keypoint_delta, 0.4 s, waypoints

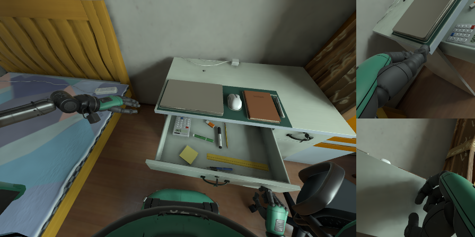R 340 602 51, 0 50 87, 25 -84 48, 7, tips 18 31 107, 18 63 108, 7 43 74, -10 40 66, -21 39 59. L -257 443 339, 6 100 7, -62 10 -78, 27, tips 69 -87 87, 32 -125 114, 6 -134 119, -20 -126 113, -44 -106 98. Base. Head 4 46. Camera 1262, -1 81 59, 100 1 0

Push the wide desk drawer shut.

R506502537501503498503496503t500500500i499500501m500500500r500500500l500500500 L500500500497501497503500504t500500500i501497496m500500500r500500500l500500500 B499500499
